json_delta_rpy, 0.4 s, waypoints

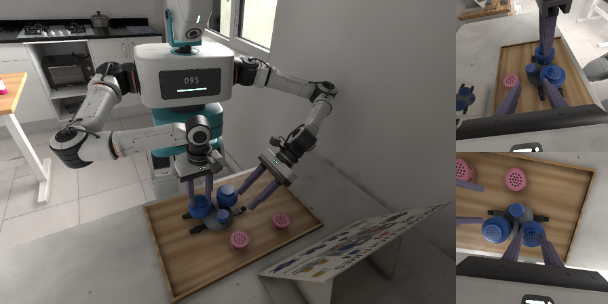R 401 -39 99, 0 0 -100, 16 -99 0, 45. L 441 104 100, 10 -71 -70, -99 -14 0, 60. Base. Camera 898 -150 673, -74 29 -60, 33 94 5

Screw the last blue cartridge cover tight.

{"right": {"position": {"x": 0.1, "y": -0.2, "z": -5.4}, "rotation": {"roll": 0.3, "pitch": 0.1, "yaw": -9.0}, "grip": 0.27}, "left": {"position": {"x": -0.1, "y": 0.1, "z": 0.1}}, "base": {"forward": 0.1, "left": 0.1, "turn_left": 0.0}}
